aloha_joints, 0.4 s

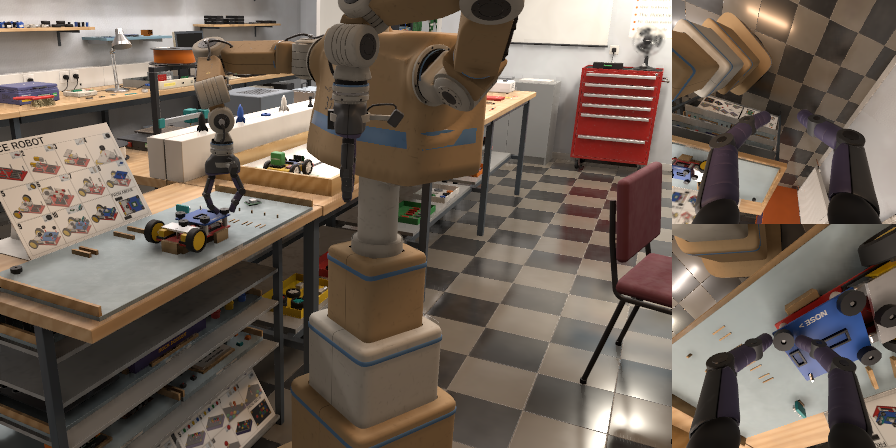R joints 92 60 -116 132 -71 -16 164, 252 -344 87, 0 -1 -100, 100 -9 0, 26, tips 0 -22 146, 0 21 147. L joints 141 46 -123 127 -74 30 37, 308 307 301, 0 0 -100, 63 78 0, 31, tips 0 24 146, 0 -23 147. Torso joints 606. Base. Camera 907 1163 588, -53 -79 -32, -83 55 2
[2.462, 0.799, -2.147, 2.221, -1.293, 0.526, 0.645, 0.24, 0.000, 0.024, 0.146, 0.000, -0.023, 0.147, 1.604, 1.048, -2.020, 2.299, -1.240, -0.275, 2.870, 0.20, 0.000, -0.022, 0.146, 0.000, 0.021, 0.147, 0.606, 0.000, 0.000, 0.000]

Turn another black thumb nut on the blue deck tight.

[2.462, 0.799, -2.147, 2.221, -1.293, 0.526, 0.645, 0.25, 0.000, 0.024, 0.146, 0.000, -0.024, 0.147, 1.612, 1.051, -2.017, 2.304, -1.247, -0.267, 2.873, 0.25, 0.000, -0.024, 0.146, 0.000, 0.023, 0.146, 0.606, 0.000, 0.000, 0.000]
